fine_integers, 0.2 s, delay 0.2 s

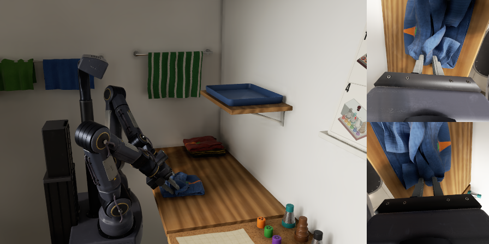R 315 -113 41, 67 6 -74, 74 -19 65, 22. L 325 26 40, 64 -20 -74, -76 -4 -65, 22. Base. Camera 62 -1448 729, 21 94 -27, 98 -22 -1
31549,-11317,4051,19851,16786,8243,2230,32520,2621,4038,-18414,19024,-8942,2221,0,0,0

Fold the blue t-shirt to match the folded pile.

30921,-11657,4501,20113,16963,8196,2230,31894,2948,4421,-18557,19281,-8776,2223,-16,-3,0
